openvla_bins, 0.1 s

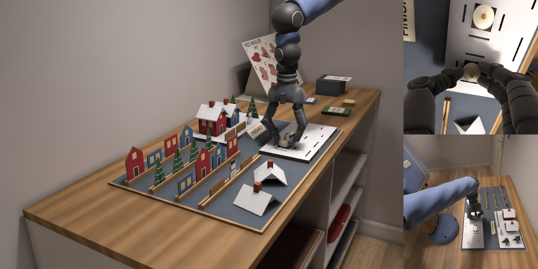R 263 6 1214, 5 93 36, 91 11 -41, 25, tips 0 -24 177, 15 22 178, -15 24 178. Base. Camera 513, -4 -93 -37

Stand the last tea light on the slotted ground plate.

128 129 128 128 128 128 16 128 128 128 128 128 128 128 128 128 128 128 128
